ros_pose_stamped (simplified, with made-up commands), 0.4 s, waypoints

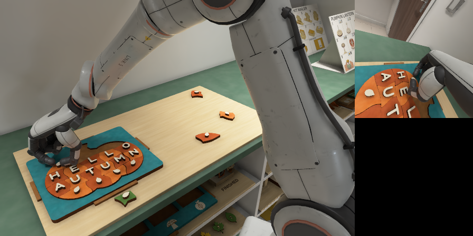R 698 0 831, 6 4 -100, 90 42 7, 3, tips 24 49 155, 26 84 157, 9 63 103, -14 58 90, -31 57 81. Base. Camera 110 336 1313, 43 -75 -50, -87 -49 -3
pose: {position: {x: 0.6977, y: -0.0001, z: 0.8308}, orientation: {x: 0.535, y: 0.844, z: 0.032, w: 0.016}}
gripper: {position: 0.0031}
thumb: {thumb_x: 0.0243, thumb_y: 0.0492, thumb_z: 0.1548}
index: {index_x: 0.0257, index_y: 0.0843, index_z: 0.1571}
middle: {middle_x: 0.0090, middle_y: 0.0629, middle_z: 0.1032}
ring: {ring_x: -0.0137, ring_y: 0.0581, ring_z: 0.0905}
little: {little_x: -0.0307, little_y: 0.0570, little_z: 0.0810}
base: {forward: 0.0000, left: 0.0000, turn_left: 0.000}

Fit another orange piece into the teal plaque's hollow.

pose: {position: {x: 0.6979, y: -0.0005, z: 0.8379}, orientation: {x: 0.541, y: 0.840, z: 0.032, w: 0.018}}
gripper: {position: 0.0047}
thumb: {thumb_x: 0.0243, thumb_y: 0.0472, thumb_z: 0.1548}
index: {index_x: 0.0257, index_y: 0.0853, index_z: 0.1571}
middle: {middle_x: 0.0087, middle_y: 0.0620, middle_z: 0.1045}
ring: {ring_x: -0.0140, ring_y: 0.0571, ring_z: 0.0935}
little: {little_x: -0.0308, little_y: 0.0560, little_z: 0.0837}
base: {forward: -0.0001, left: -0.0001, turn_left: 0.000}
